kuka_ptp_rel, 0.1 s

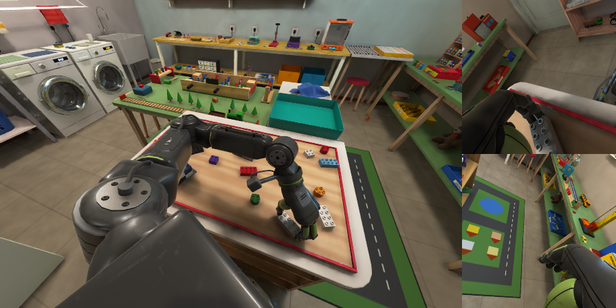R joints -9 82 53 111 87 -98 15, 356 -467 254, 0 0 -100, 100 0 0, 96, tips 15 -12 123, 21 106 124, 4 106 125, -13 107 122, -28 104 102. L joints 68 45 -74 124 93 -65 -28, 319 54 32, 1 0 -100, 19 98 0, 58, tips 15 -9 125, 24 -81 125, 6 -82 125, -10 -40 62, -21 -40 55. Torso joints 315. Base. Head 44 45. Camera 79 55 486, 50 50 -71, 70 -71 0

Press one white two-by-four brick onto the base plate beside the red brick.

L: PTP_REL {A1 0.83, A2 0.38, A3 0.67, A4 0.43, A5 0.42, A6 -0.35, A7 1.61}
L: GRIP(42.5)
L: SET_ring({ring_x 0.0, ring_y 0.0, ring_z -1.2})
L: SET_little({little_x -0.7, little_y 0.5, little_z -1.2})
